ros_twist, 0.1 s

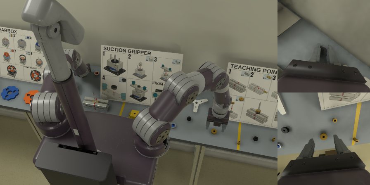R 384 -428 50, -1 0 -100, 0 -100 0, 64. L 643 360 19, 61 35 -71, 49 -87 -1, 24. Base. Camera -501 -326 1417, 59 18 -79, 24 -97 -5

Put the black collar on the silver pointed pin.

right_twist: {linear: {x: 0.000, y: 0.000, z: 0.000}, angular: {x: 0.00, y: 0.00, z: 0.00}}
right_gripper: {position: 0.064}
left_twist: {linear: {x: -0.008, y: 0.007, z: 0.110}, angular: {x: 0.09, y: 0.02, z: -0.08}}
left_gripper: {position: 0.013}
cmd_vel: {linear: {x: 0.000, y: 0.000}, angular: {z: 0.00}}
